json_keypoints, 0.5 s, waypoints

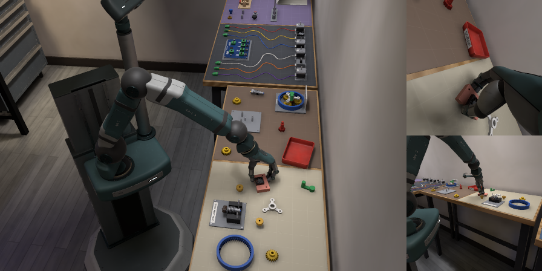R 409 432 21, 17 -19 -97, 33 94 -13, 44, tips 15 16 125, 24 76 125, 6 74 126. Base. Camera 1146 -160 1117, -65 33 -68, 49 87 -5
{"arm": {"points": [388.7, 455.0, 137.5, 398.8, 402.3, 25.5, 419.6, 462.1, 17.5], "thumb": [15.1, 16.2, 124.8], "index": [23.7, 75.6, 125.4], "middle": [6.2, 74.5, 125.7]}, "base": [0.0, 0.0, 0.000]}

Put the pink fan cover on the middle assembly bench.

{"arm": {"points": [388.9, 455.2, 136.9, 396.4, 394.9, 26.0, 422.5, 469.6, 15.8], "thumb": [15.1, 9.4, 124.8], "index": [23.6, 86.0, 125.4], "middle": [6.3, 83.2, 125.7]}, "base": [-0.1, 0.0, 0.000]}
